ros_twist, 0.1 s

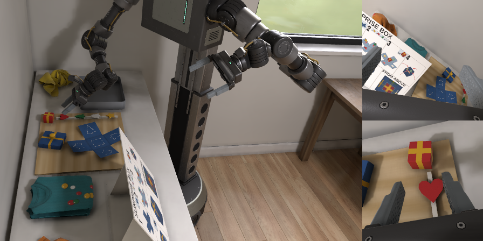R 508 -260 76, 60 -38 -71, -54 -84 0, 53. L 436 412 505, 81 -40 -42, -29 -91 31, 110. Base. Camera 1304 975 1040, -68 -48 -56, -65 75 14

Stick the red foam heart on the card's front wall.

right_twist: {linear: {x: -0.004, y: -0.009, z: -0.007}, angular: {x: -0.03, y: -0.05, z: -0.01}}
right_gripper: {position: 0.053}
left_twist: {linear: {x: 0.000, y: 0.000, z: 0.000}, angular: {x: 0.00, y: 0.00, z: 0.00}}
left_gripper: {position: 0.110}
cmd_vel: {linear: {x: 0.000, y: 0.000}, angular: {z: 0.00}}
